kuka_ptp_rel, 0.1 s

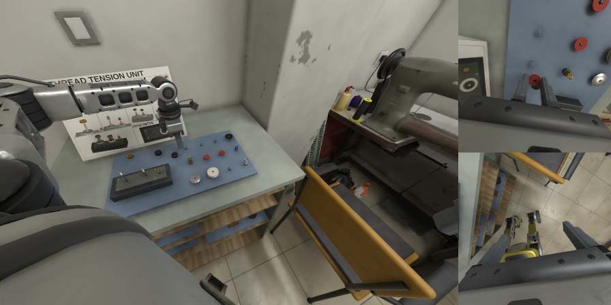R joints 131 57 -96 129 -55 98 -106, 283 -192 295, 0 0 -100, 0 -100 0, 110. L joints 76 78 -85 98 86 -81 -18, 405 432 67, 0 0 -100, -62 -79 -1, 24. Torso joints 435. Base. Head 30 45. Camera 111 41 460, 61 35 -71, 50 -87 0

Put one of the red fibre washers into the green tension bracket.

L: PTP_REL {A1 -0.12, A2 3.78, A3 0.55, A4 3.82, A5 0.47, A6 -0.34, A7 0.03}
L: GRIP(11.4)
